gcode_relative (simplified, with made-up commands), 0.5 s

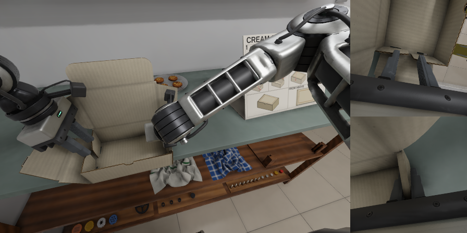R 417 -54 25, 60 1 -80, 1 -100 0, 9. L 381 158 76, 2 -27 -96, -100 -2 -2, 34. Base. Camera 121 -20 365, 72 -17 -67, -23 -97 0

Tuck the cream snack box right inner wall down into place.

T1 G91 G1 X9.0 Y-0.7 Z0.7 A0.0 B0.0 C0.0 S6.8
T2 G91 G1 X-3.3 Y39.7 Z70.8 A-6.6 B0.6 C0.2 S55.8
